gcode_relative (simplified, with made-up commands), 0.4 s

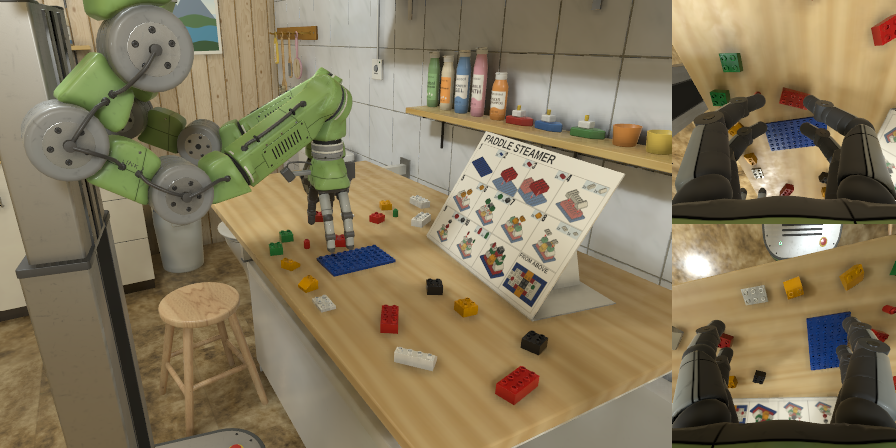R 372 -112 994, 0 0 -100, 0 100 0, 126, tips 18 -74 147, 18 74 147, -18 74 147, -18 -74 147. L 433 127 990, 0 0 -100, 100 -4 0, 41, tips 18 29 146, 18 -29 146, -18 -29 146, -18 29 146. Base. Camera 127 -986 1360, 26 89 -36, 96 -29 -2

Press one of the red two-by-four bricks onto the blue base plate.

T1 G91 G1 X0.4 Y-0.7 Z-7.0
T2 G91 G1 X-0.3 Y0.0 Z-6.5 A0.0 B0.0 C0.0 S41.1
